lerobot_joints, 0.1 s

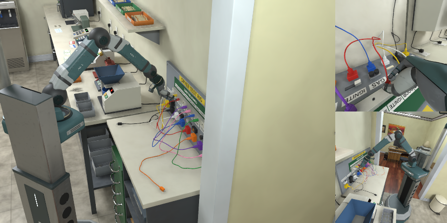R joints 26 41 96 7 -105, 631 -318 1059, 28 -78 -55, 50 61 -61, 10, tips 17 30 124, 15 66 126, 7 44 68. Torso joints 769. Base. Camera -945 -1194 2007, 75 44 -50, 50 -86 0
{"j1.pos": 25.9, "j2.pos": 40.8, "j3.pos": 96.0, "j4.pos": 7.3, "j5.pos": -105.4, "grip.pos": 10, "thumb_x.pos": 16.7, "thumb_y.pos": 30.3, "thumb_z.pos": 124.1, "index_x.pos": 14.9, "index_y.pos": 65.7, "index_z.pos": 125.5, "middle_x.pos": 6.6, "middle_y.pos": 44.3, "middle_z.pos": 68.5, "t1.pos": 768.9, "forward.pos": 0.0, "left.pos": 0.0, "turn_left.pos": 0.0}

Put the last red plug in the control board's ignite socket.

{"j1.pos": 25.8, "j2.pos": 40.6, "j3.pos": 96.2, "j4.pos": 7.7, "j5.pos": -104.8, "grip.pos": 10, "thumb_x.pos": 15.9, "thumb_y.pos": 30.0, "thumb_z.pos": 124.2, "index_x.pos": 15.0, "index_y.pos": 64.0, "index_z.pos": 125.7, "middle_x.pos": 6.6, "middle_y.pos": 45.3, "middle_z.pos": 71.5, "t1.pos": 768.9, "forward.pos": 0.1, "left.pos": 0.0, "turn_left.pos": 0.0}
